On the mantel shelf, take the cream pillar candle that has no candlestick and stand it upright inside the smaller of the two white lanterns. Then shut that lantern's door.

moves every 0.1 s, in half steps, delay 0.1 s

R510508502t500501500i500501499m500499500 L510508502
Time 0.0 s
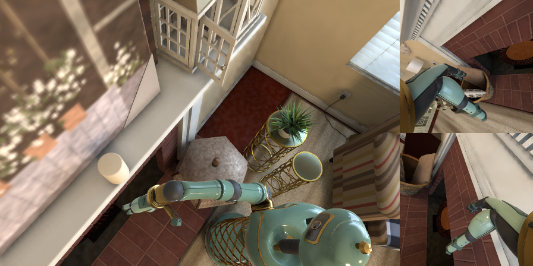C566 R473712272500600500401500484081t513490603i518589604m503590605e542699286 L488712181500600500599500516081t513510603i518411604m503410605e558699191

Rt502508501i500503499m500487500
Rm500483501
Rm499487502
Rm500484498
Rm500484497
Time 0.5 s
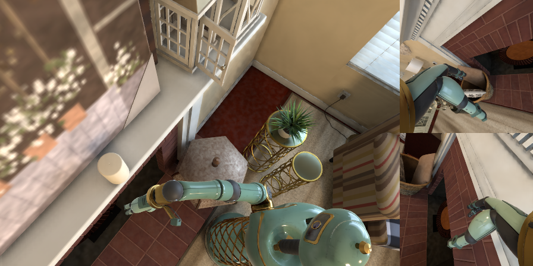C566 R473712273500600500401500484073t514498604i518592603m503574607e542699286 L488712181500600500599500516081t513510603i518411604m503410605e557699190

Rm501484496
Rm501485495
Rm501486494
Rm500486493
Rm500487492
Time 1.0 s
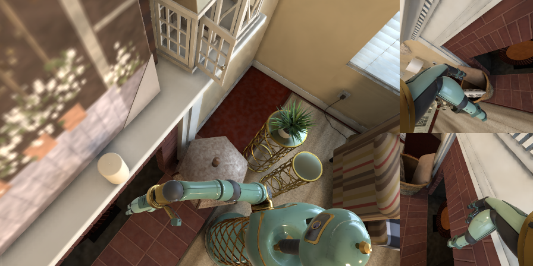C566 R473712273500600500401500484062t515498604i518592603m504552600e542699286 L488712181500600500599500516081t513510603i518411604m503410605e557699190

Rm500488491
Rm500489490
Rm500490490
Rm500491489
Rm500492489
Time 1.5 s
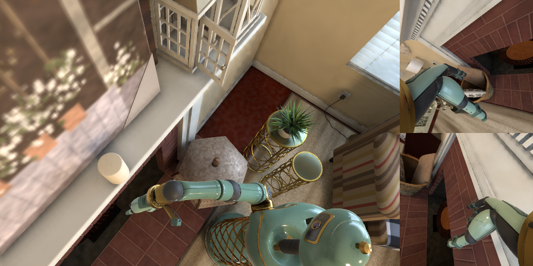C566 R473712273500600500401500484052t515498604i518592603m504532585e542699286 L488712181500600500599500516081t513510603i518411604m503410605e557699190

R512508502498502500500m501493488
R513512506496510497500m501495489
R514518512495518493500m500498491
R518522517494526489500m500500493
R519524519492534487500m500501495e494504511
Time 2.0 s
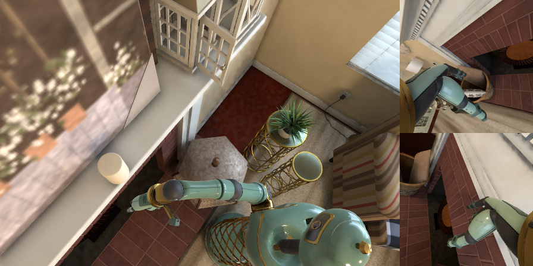C566 R474714274504600497400504493048t515498604i518592603m505524569e543698286 L488712181500600500599500516081t513510603i518411604m503410605e557700190

R521526521490542486500m500502495e497502518
R522524526492548489500m500502495e500500516
R522522526493552491500m500502496e502500514
R523518524495556495500m500503496e502498514
R521510521497558504500m500503496e504498515
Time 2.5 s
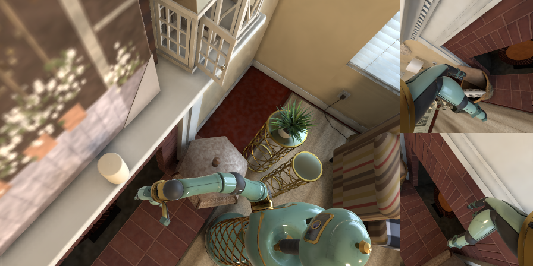C566 R478719280511598485408516536049t515498604i518592603m505527561e545696291 L488712181500600500599500516081t513510603i518411604m503410605e557700190

R517498519500558512500m500503496e505498517 Le496502499
R514486516499558522500m500503496e505496517
R510472514497556536500m500503497e509496518
R506454511497552548500m500503497e511496518
R505436505491548559500e511496518
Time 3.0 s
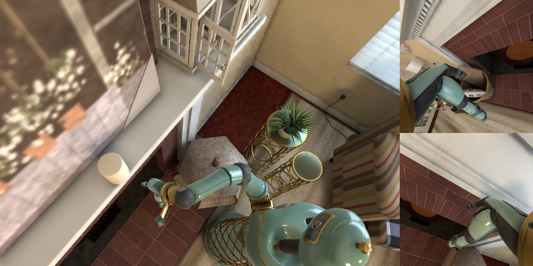C566 R480714284480597483437501578052t515498604i518592603m505532555e550694298 L488712181500600500599500516081t513510603i518411604m503410605e557700190

R508418499485542569500e511496518
R515404496478534576500e514498516
R523396493474526579500e514498516
R534392491469520580500e514498516
R544394491466512578500e512498514
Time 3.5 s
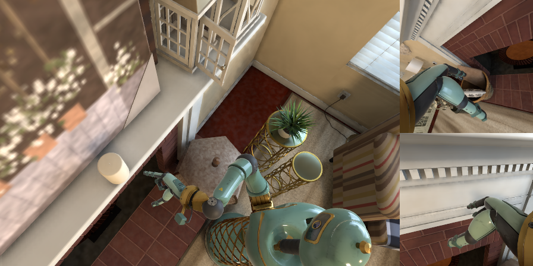C566 R481687284420557484472488595052t515498604i518592603m505533554e555692305 L489712181500600500599500516081t513510603i518411604m503410605e557700190

R552400492465506571500e510500512
R553412496468502564500e509500509
R551428498471500554500e507500509
R545446497477498543500e505500505
R535462499483498532500e504500503
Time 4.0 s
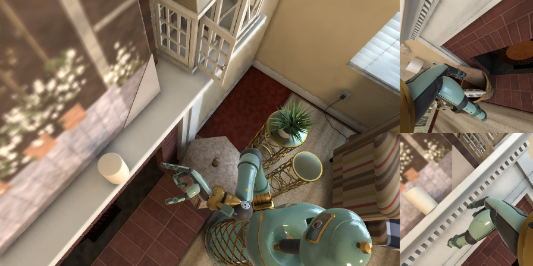C566 R494660282402495479479504598052t515498604i518592603m505533554e559692310 L489712181500600500599500516081t513510603i518411604m503410605e557700190

R522480499491498519500
hold
hold
R502502500
hold
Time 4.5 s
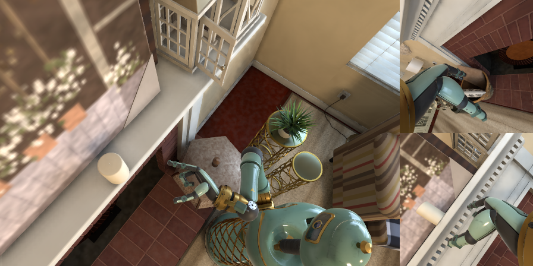C566 R498655282404483479477507597052t515498604i518592603m505533554e560692311 L489712181500600500599500516081t513510603i518411604m503410605e557700190

L510506502
R504494499e495492493 L510498502e498494500
R504480499e495476493 L510484500e498478500
R504466499e497462493 L510470500e494470499
R504454501e497456491 L510458502e474484496
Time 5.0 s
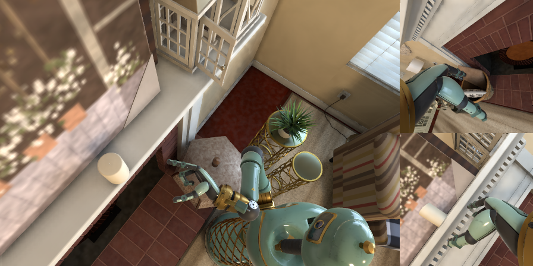C566 R497652282404483479477507597052t515498604i518592603m505533554e560690311 L489709181500600500599500516081t513510603i518411604m503410605e557697190

R504448501e498454490 L508454501e473486494
R502454498e497454491 L508460501e486470496
R504456499e497454491 L508462499e498460500
R504458501e497456493 L508462499e500456500
R504458501e497456493 L510462502e500456500
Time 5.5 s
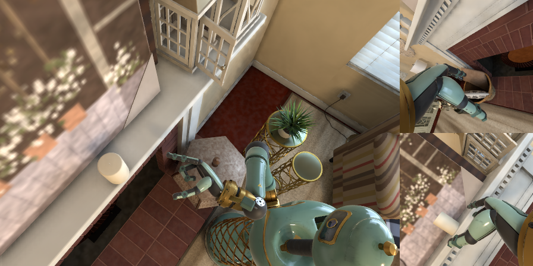C566 R497638282404483479477507597052t515498604i518592603m505533554e560677311 L488695181500600500599500516081t513510603i518411604m503410605e553689190

R504462501e497456495 L510466502e504452501
R504474499e496462499 L510478502e525432506
R504490499e496478499 L510494502e523454506
Le504492501
hold
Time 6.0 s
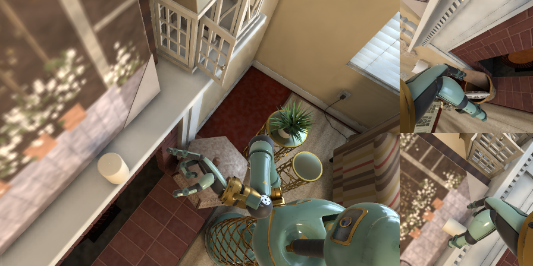C566 R498630282404483479477507597052t515498604i518592603m505533554e560667312 L489687181501600500599499516081t513510603i518411604m503410605e557674191

hold
hold
R490500502e483506493
R474500508e469512491
R456504511e461516490
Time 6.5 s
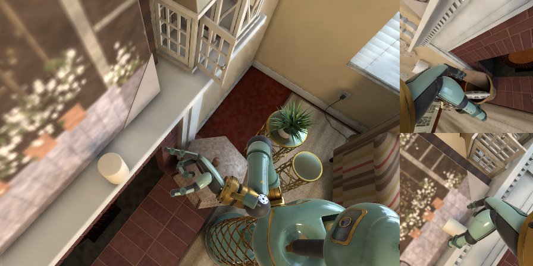C566 R495630283404483479477507597052t515498604i518592603m505533554e559668311 L489687181500600500599500516081t513510603i518411604m503410605e557675190

R443504514e461516488
R444504512e468512483
R448504506e473508480
R458502500
R466500495
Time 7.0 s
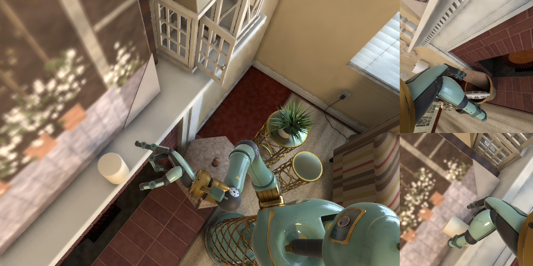C566 R479631285404483479477507597052t515498604i518592603m505533554e550671309 L488687181500600500599500516081t513510603i518411604m503410605e557675190

R473502492
R477504490
R479504493
R481502495
R484502496
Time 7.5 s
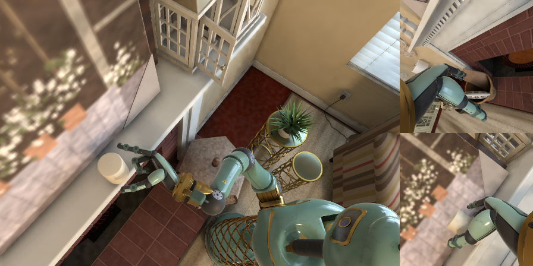C566 R471630284404483479477507597052t515498604i518592603m505533554e547672303 L488687181500600500599500516081t513510603i518411604m503410605e557674190

R490502497
hold
hold
R506504499m500501500
hold
hold
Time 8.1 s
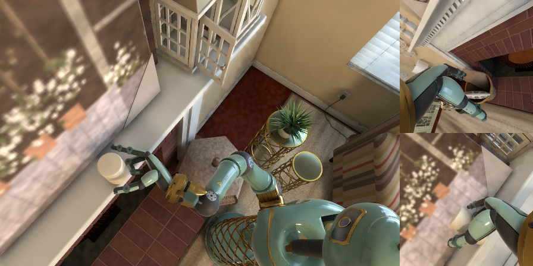C566 R468630283404483479477507597052t515498604i518592603m505533554e545672301 L488687181500600500599500516081t513510603i518411604m503410605e557674190

hold
R506504499
R508506499
Rm500499500
R508504501
hold
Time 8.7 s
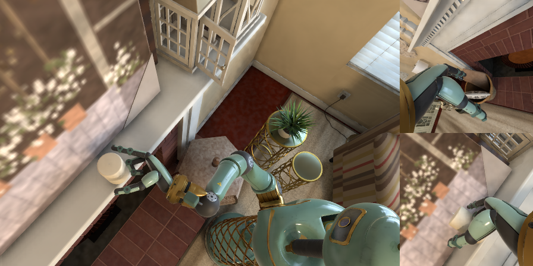C566 R469631283404483479477507597053t515498604i518592603m505534554e545672301 L488687181500600500599500516081t513510603i518411604m503410605e557674190

hold
Rt501511501i500496502
Rt502517501
Rt500513502i501491503
Rt500510501i503491503
Rt500509501i503491503
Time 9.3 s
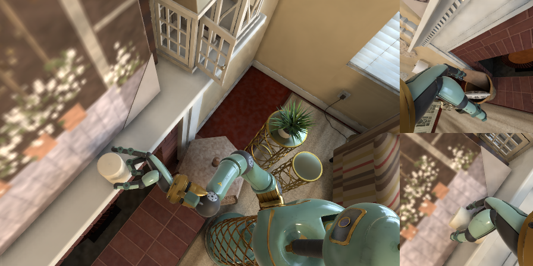C566 R469631283404483479477507597037t516511606i518587605m505533554e545672301 L488687181500600500599500516081t513510603i518411604m503410605e557674190

Rt501511500i502491502
Rt502513499i500491502
Rt502514498i499491501
Rt500514498i499491501
Rt499514498
